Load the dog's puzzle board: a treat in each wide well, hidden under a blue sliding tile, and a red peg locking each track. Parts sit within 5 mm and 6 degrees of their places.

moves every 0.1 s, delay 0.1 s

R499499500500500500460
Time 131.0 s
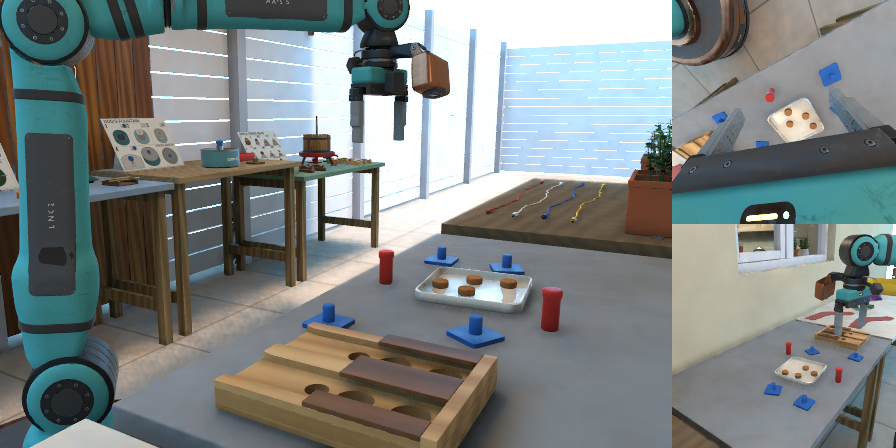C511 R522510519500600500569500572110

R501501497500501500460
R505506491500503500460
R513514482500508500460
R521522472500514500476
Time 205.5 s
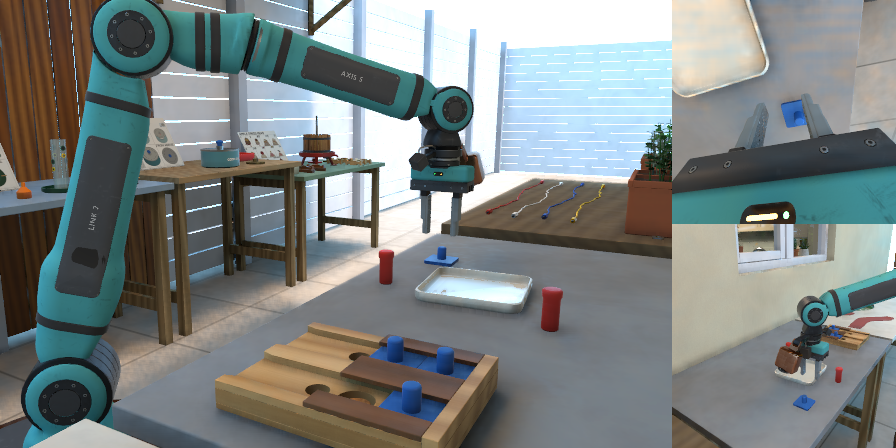C511 R552555520500600499412500547044

R507510530
R503506515
hold
hold
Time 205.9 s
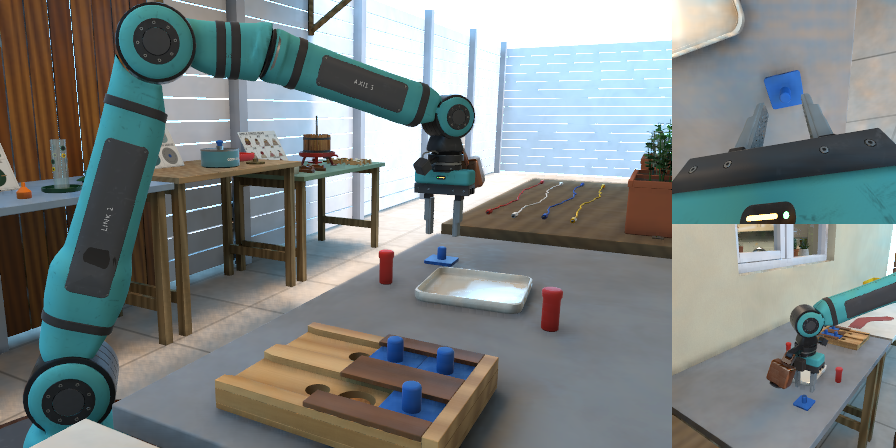C511 R556558532500600499412500547044

hold
R499499500
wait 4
R498498499
hold
hold
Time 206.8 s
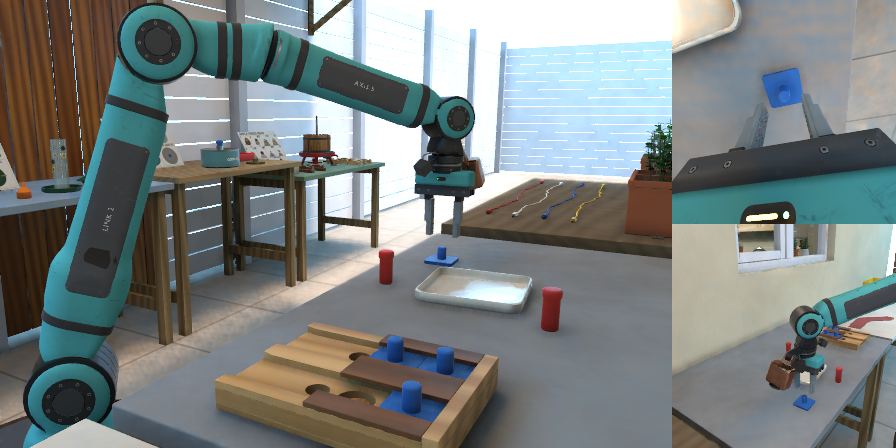C511 R556558533500600500412500547044

hold
hold
R499510500
R499521500
R499527500
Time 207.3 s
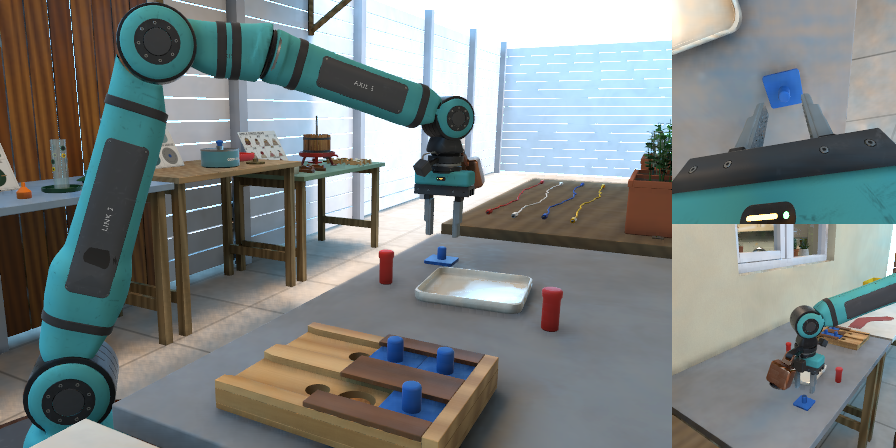C511 R556559533500600500412500547044

R499526500
R499516500
hold
hold
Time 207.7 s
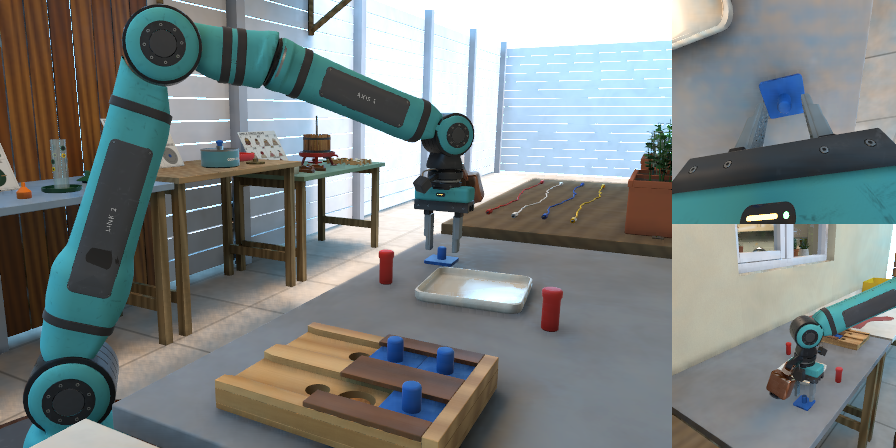C511 R556567533500600500412500547044

R498500500
hold
hold
R499498500500500500465
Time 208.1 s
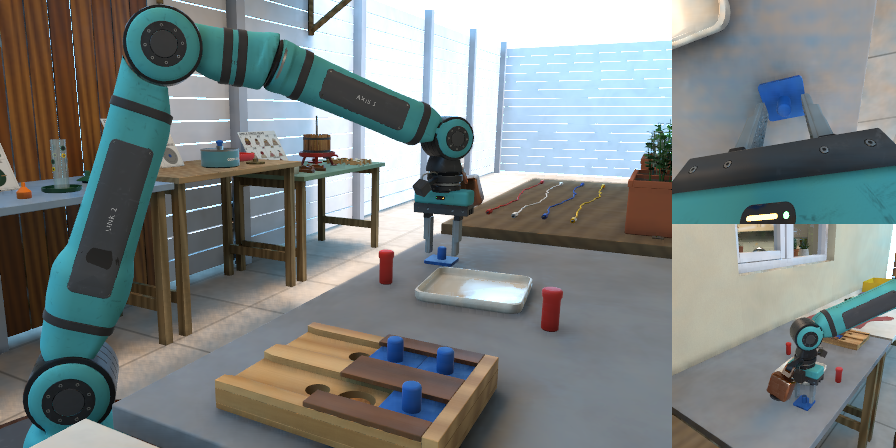C511 R556568533500600500412500547044

hold
hold
hold
R499497500
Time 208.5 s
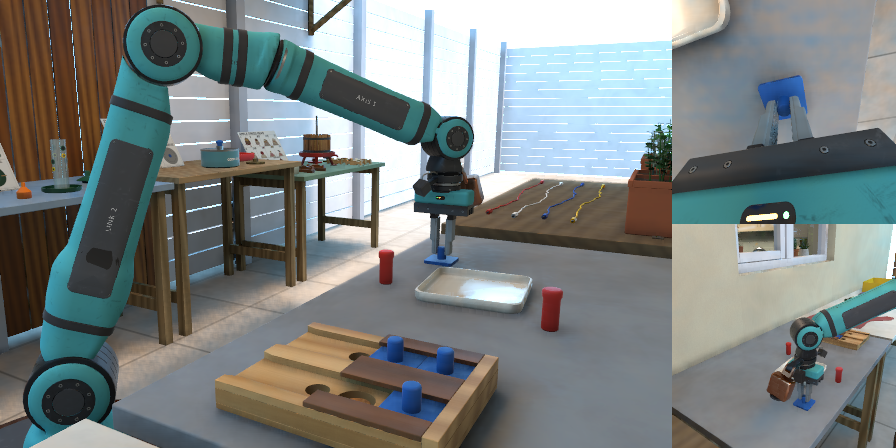C511 R556568533500600500412500547016

R499489499
R497478498
R492462490
R485451480
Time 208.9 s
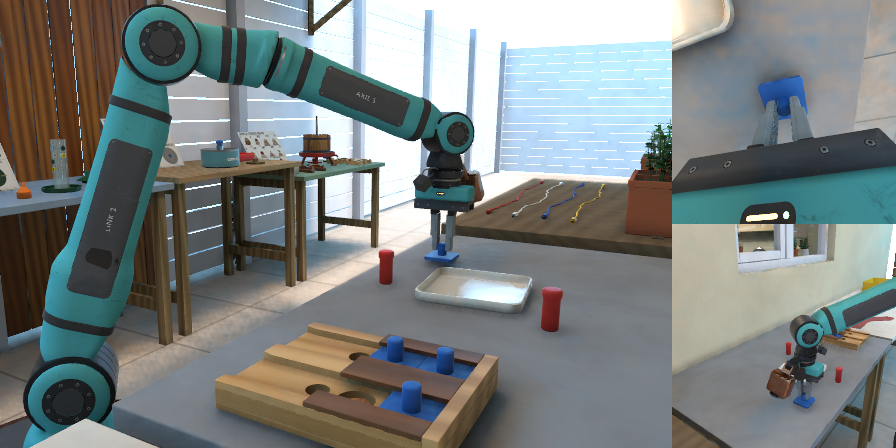C511 R556564532500600500412500547016

R476452465
R468461453
R462475444
R459486439
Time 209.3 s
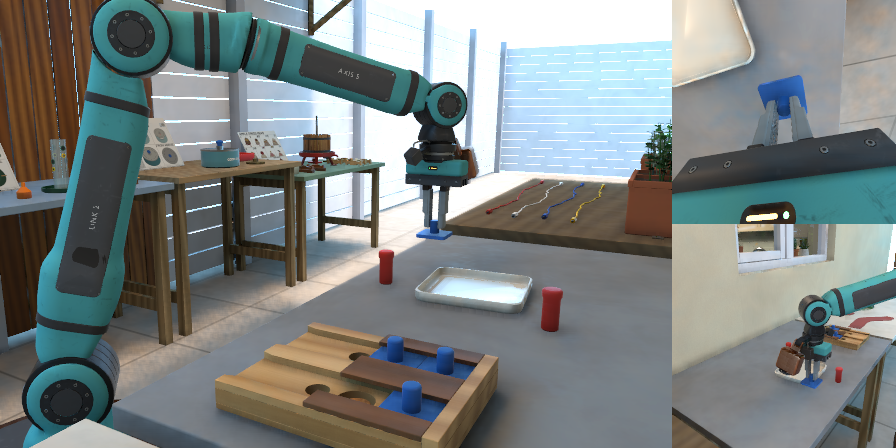C511 R549551522500600500412500547016

R457493437500501500500
R456497436
R456498436
R456499436
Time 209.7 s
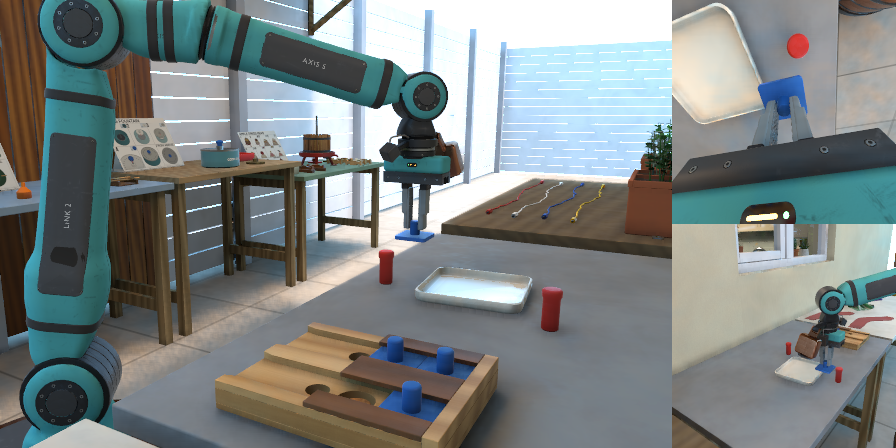C511 R536549502500600501412500548016

R456499436
R456499436
R456499436
R456499436
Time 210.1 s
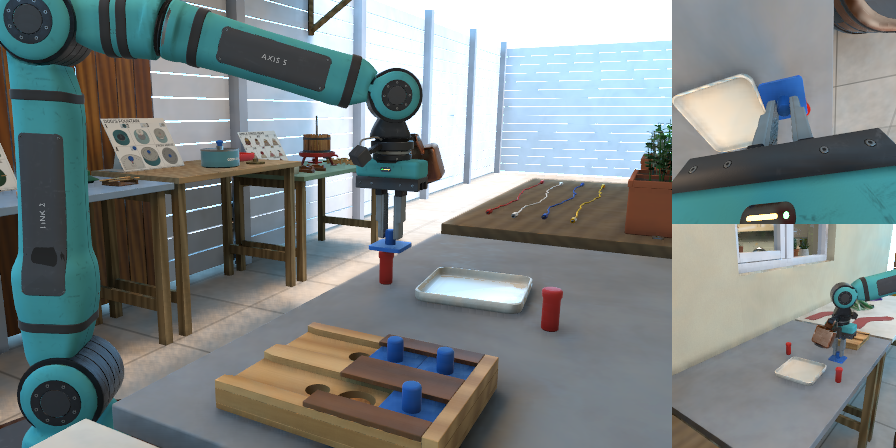C511 R523549483500600501412500548016

R456499435499501500500
R456499435
R456499435
R456499435
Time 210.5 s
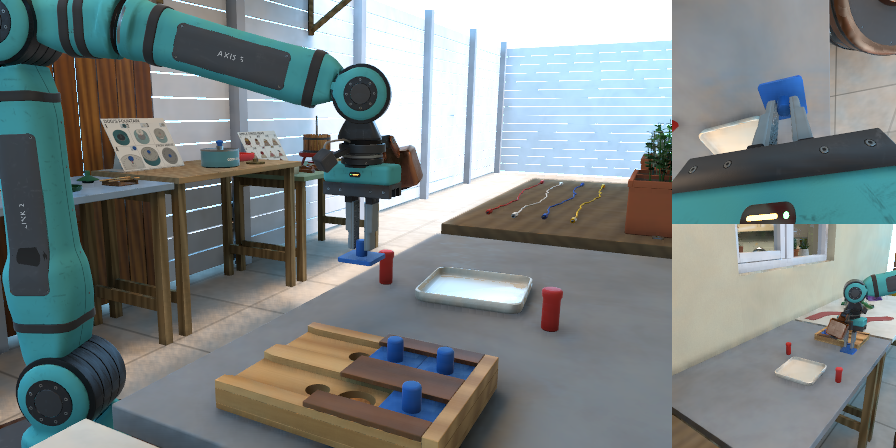C511 R510549463501600501413500549016

R456499435
R456499435
R456499435
R456499436499501501500
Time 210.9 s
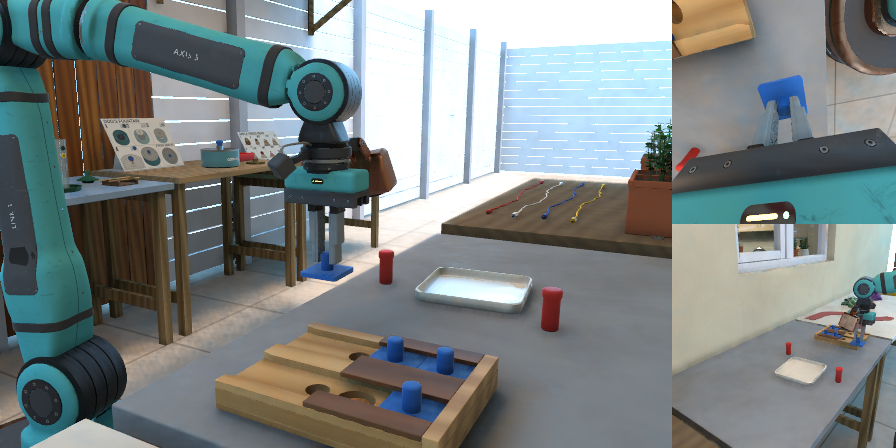C511 R496549443501600501413500549016

R457499436
R457499435
R457501435
R457503435
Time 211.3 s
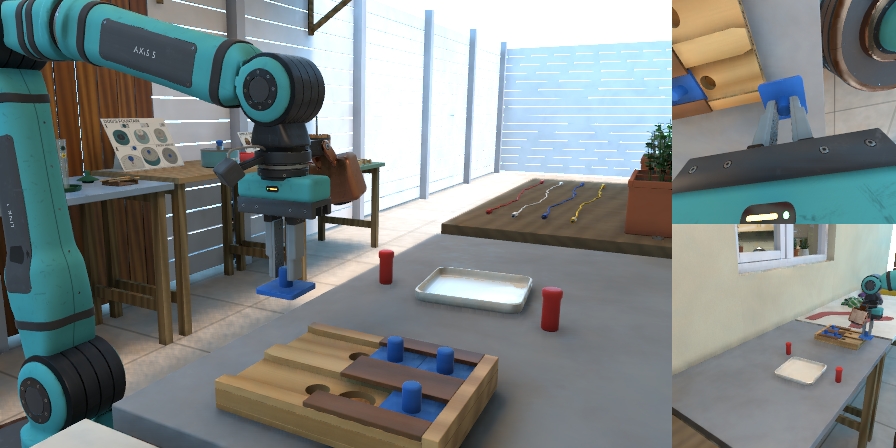C511 R483549423501600501413500549016

R458510438
R461517443
R471522457
R481523473
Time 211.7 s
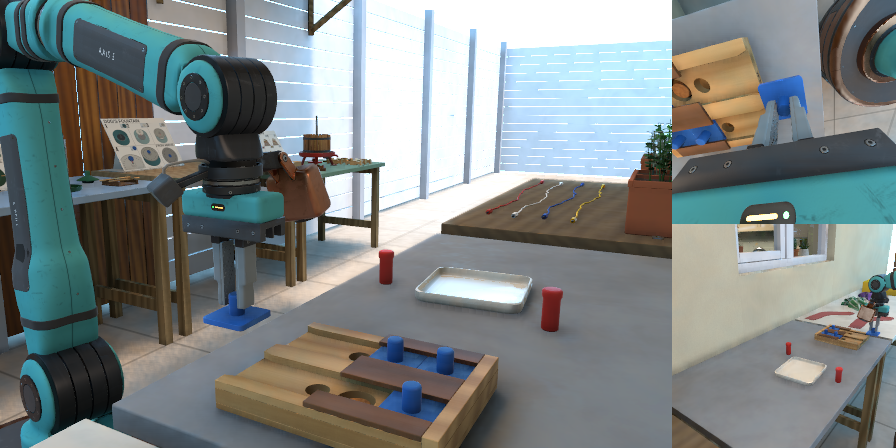C511 R471552404501600501413500549016

R490517486
hold
hold
hold
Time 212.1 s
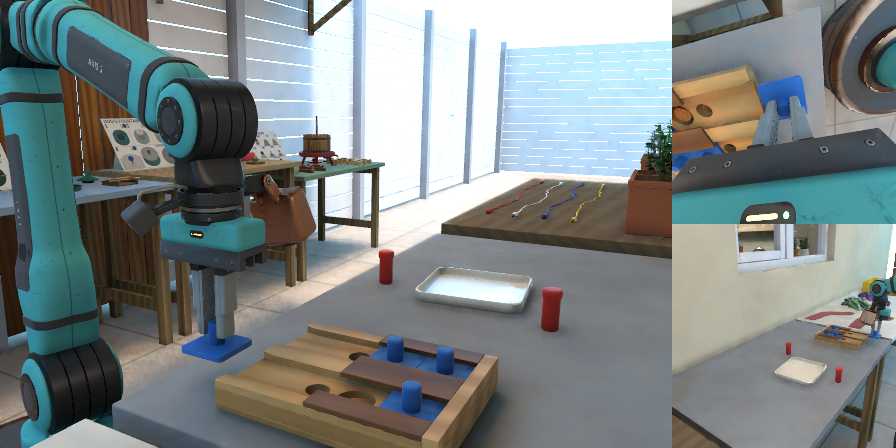C511 R468558399500600500413500549016

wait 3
R500499501
hold
R500499502
hold
hold
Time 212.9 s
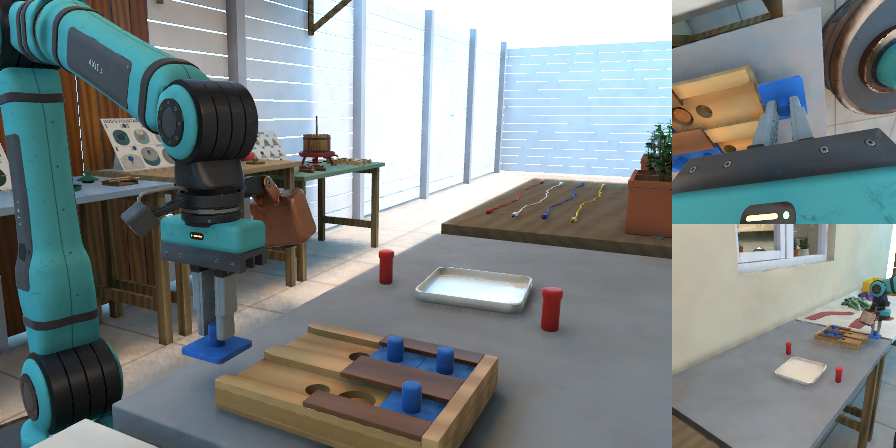C511 R468558399500600500413500549016

hold
R504505497
R510509494
R518510489
R525507486
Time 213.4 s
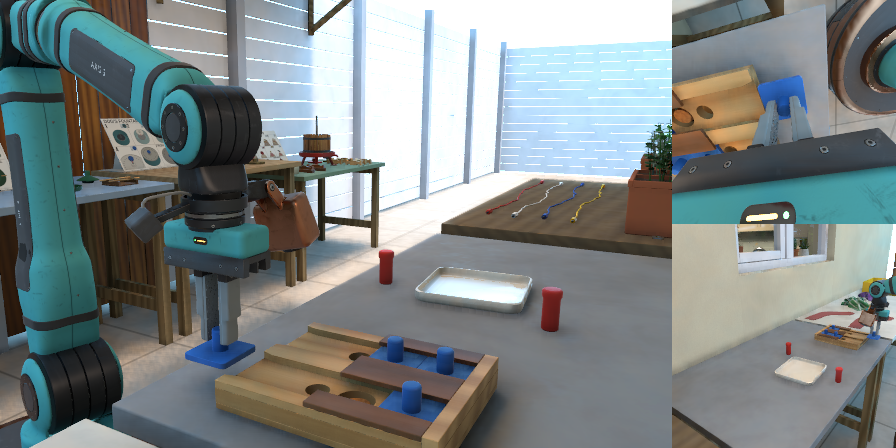C511 R469560398500600500413500549016

R533504481
R541502477
R547501473
R552501471
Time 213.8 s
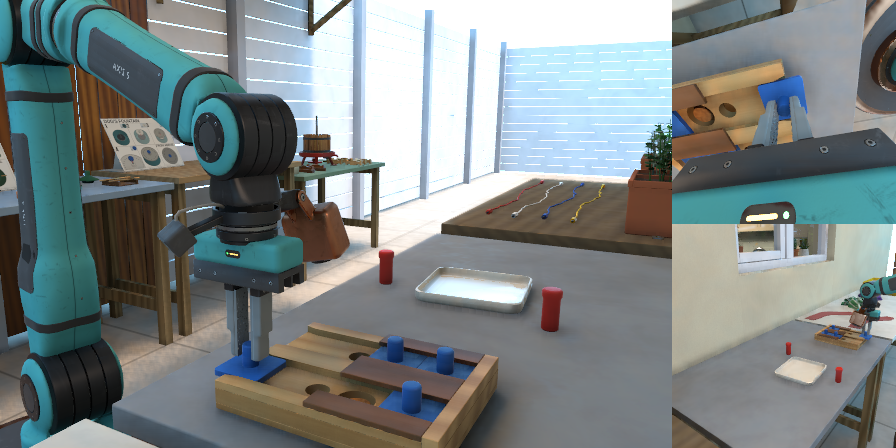C511 R480561392499600500413499549016

R553500470
R552500470500499499500
R547500473
R539500478
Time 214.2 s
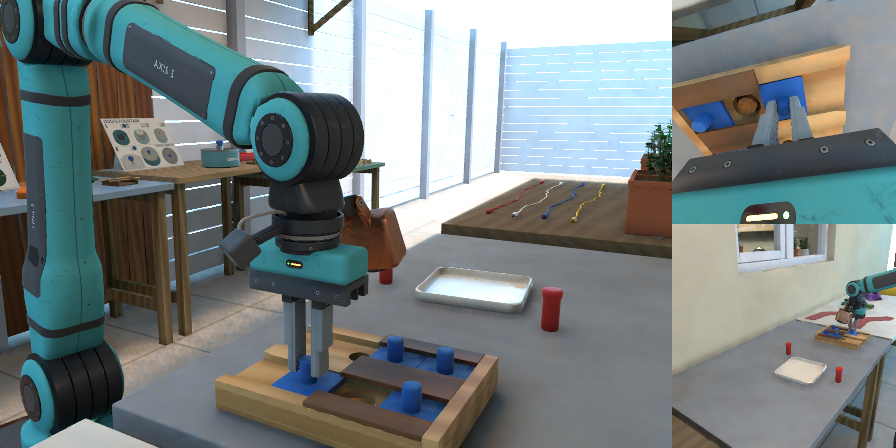C511 R496561383500600500413499549016

R529500484
R519500489
R511500494
hold
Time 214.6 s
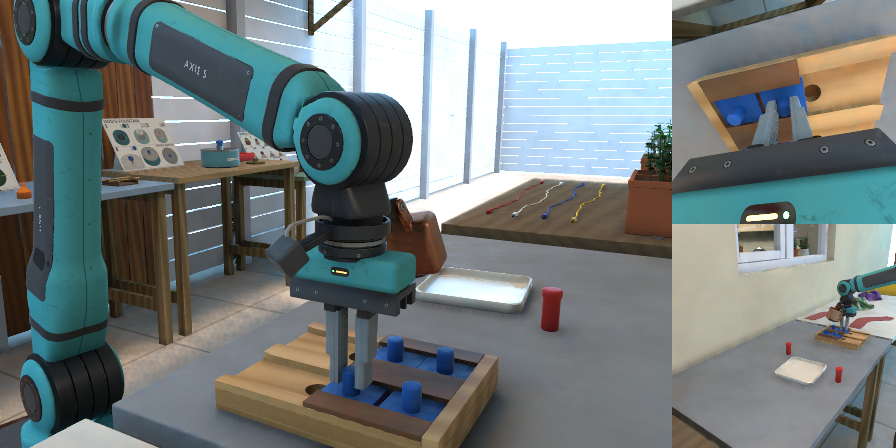C511 R505561378500600500413500549016

hold
hold
R500500500500500500528
hold
hold
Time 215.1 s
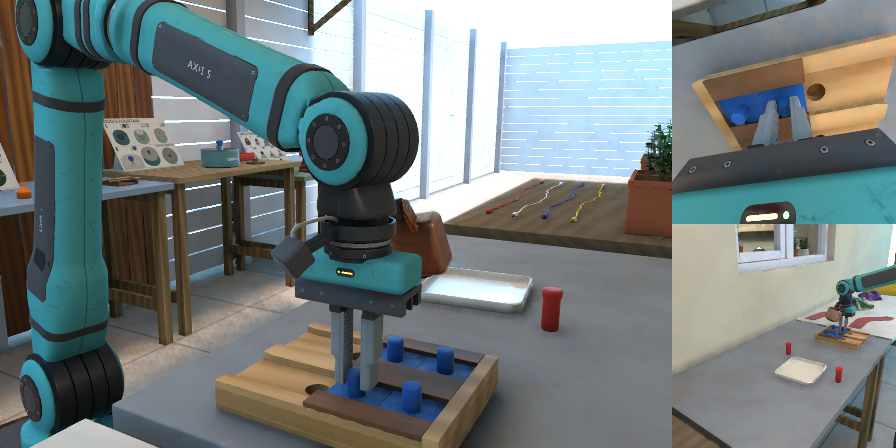C511 R506561377500600500413500549018

hold
R498496502
R499489501
R501479503
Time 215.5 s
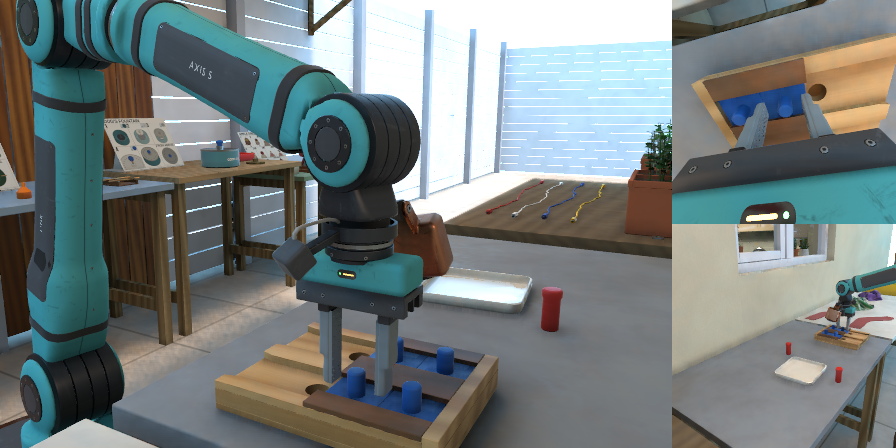C511 R506562377500600500413499549044

R512468512
R525462523
R539467535
R548476543
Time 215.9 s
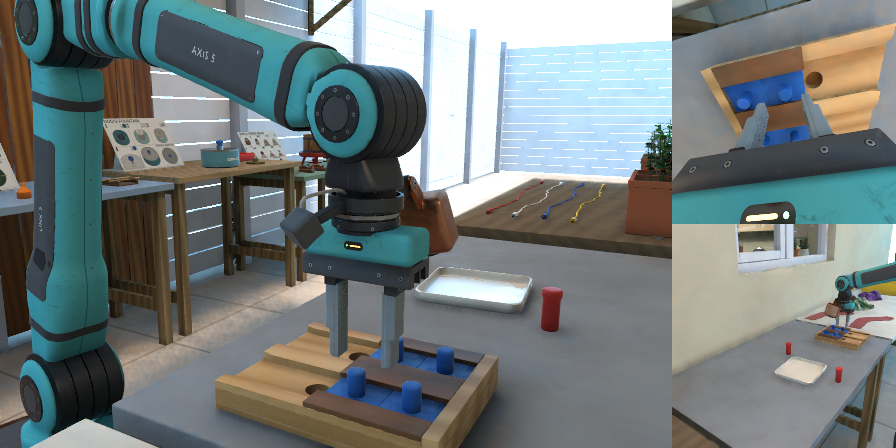C511 R509554380500600500413500549044

R554487549
R556494552
R556497553500500499500
R557498553
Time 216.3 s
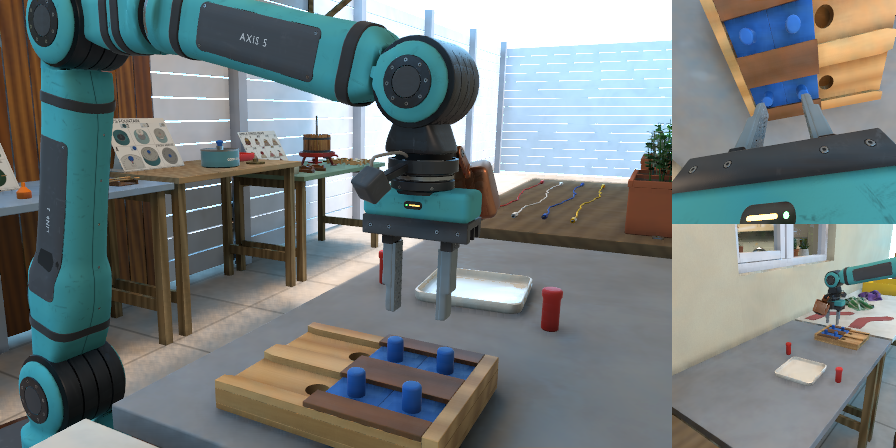C511 R525548393499600500413499549044

R557499552
R557499552
R557499552
R557499552
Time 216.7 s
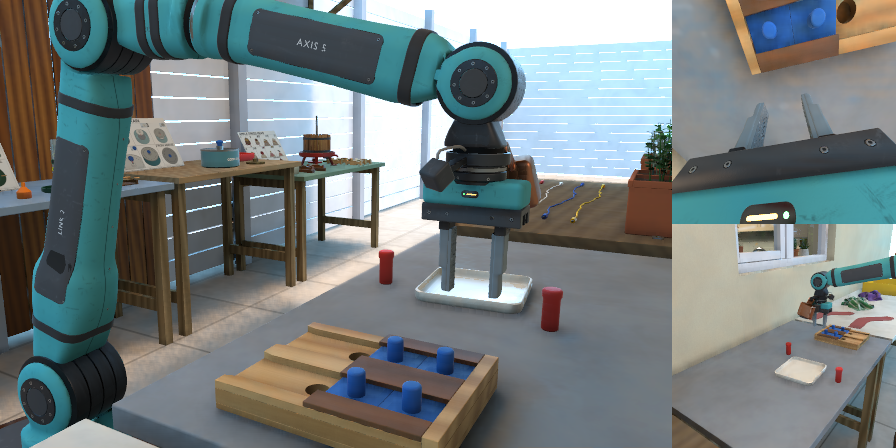C511 R543548409500600500413500549044

R557499552
R557500552
R556502551
R553505549
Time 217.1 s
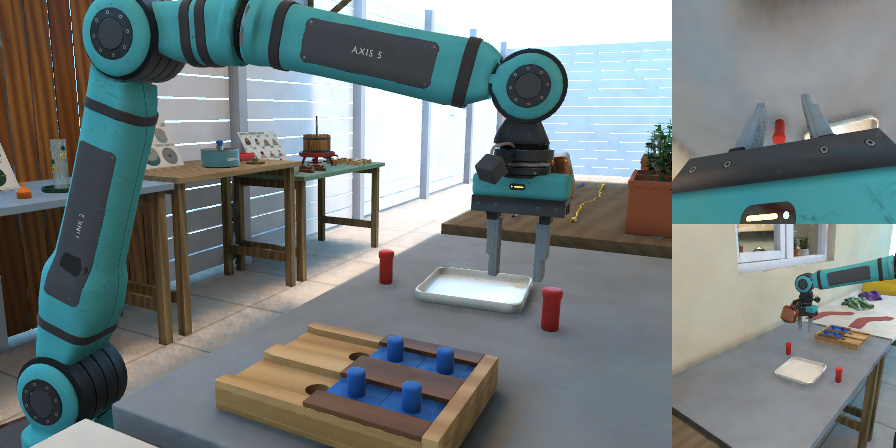C511 R561548425500600500413500549044

R543508539
R530510528
R516508516
hold
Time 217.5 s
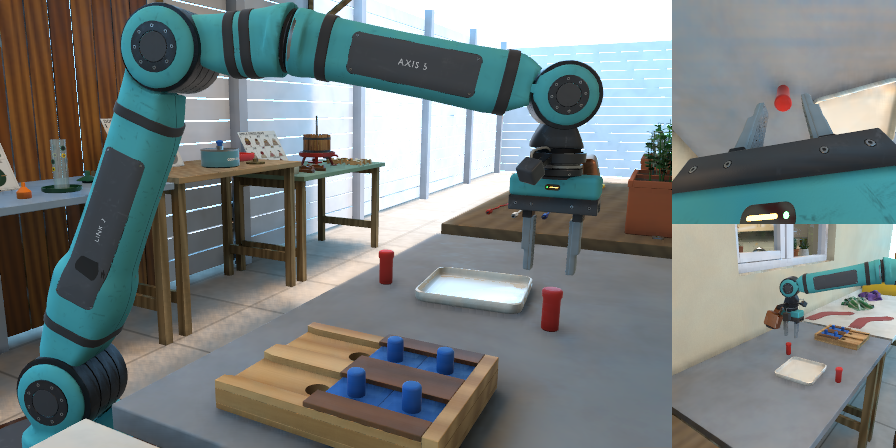C511 R575550439500600500413500549044

R502501503
hold
hold
hold
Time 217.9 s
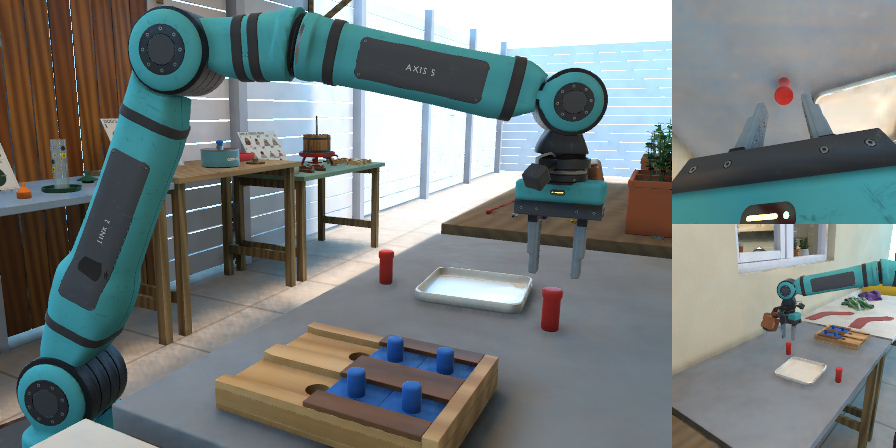C511 R577552440500600500413500549044

hold
hold
hold
R498497499
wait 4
R498510500500500500504
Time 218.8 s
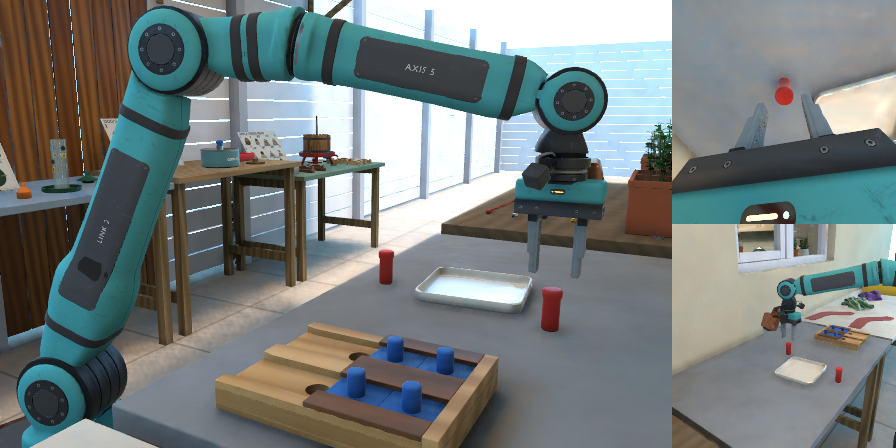C511 R577552440500600500413500549044

R498521500
R498527500
R498526500
R498517500
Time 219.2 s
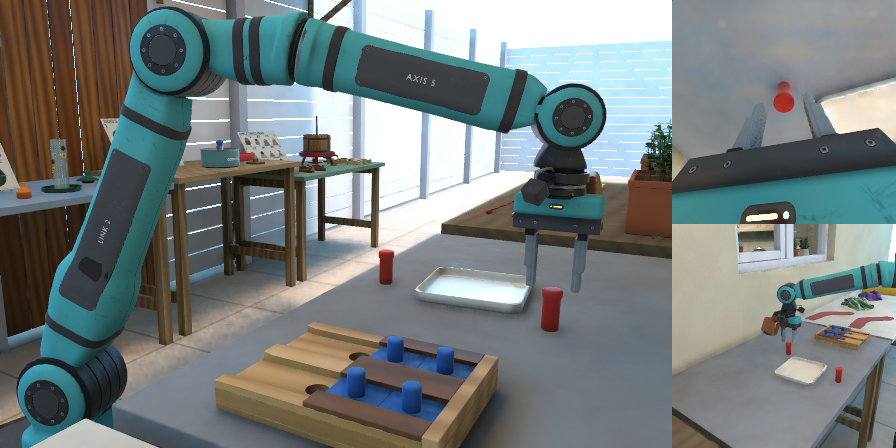C511 R577558440500600500413500549048

hold
hold
hold
hold
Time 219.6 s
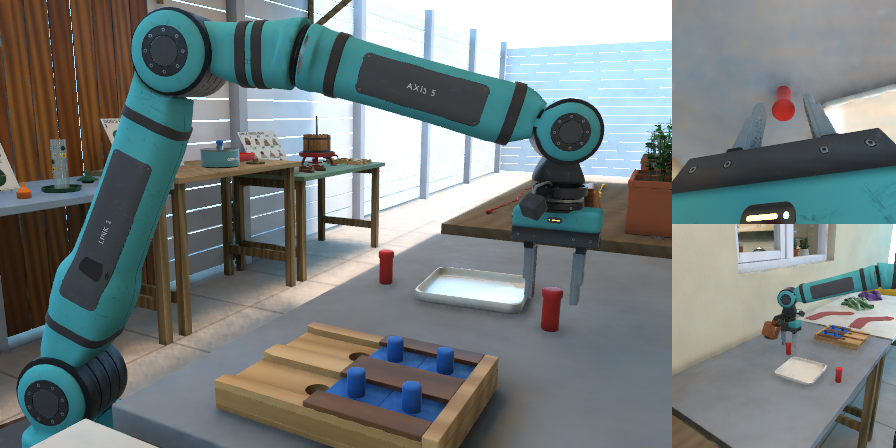C511 R577561440500600500413500549048

R499498500500500500468
hold
hold
hold
R499497500
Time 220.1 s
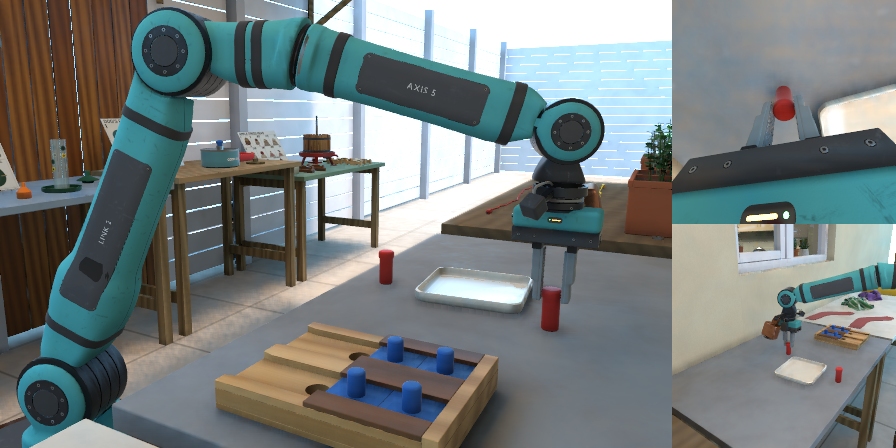C511 R577561440500600500413500549026

R498490499
R496480498
R485467492
R472459486
R456461477
